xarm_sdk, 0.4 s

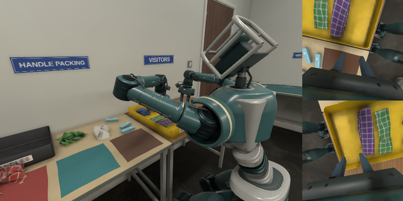R 414 -125 961, 7 12 -99, 100 -1 7, 41. L 409 99 959, 7 -12 -99, -100 0 -7, 42. Base. Camera -186 639 1287, 76 -58 -30, -62 -79 -2
right.set_servo_cartesian([413.6, -124.6, 961.5, 175.9, -7.2, 90.2])
right.set_gripper_position(313)
left.set_servo_cartesian([408.9, 99.1, 958.6, -176.1, -6.8, -90.5])
left.set_gripper_position(322)
base.move(0.0, 0.0, 0.0)

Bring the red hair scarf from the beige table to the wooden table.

base.move(0.0, 41.7, 0.0)
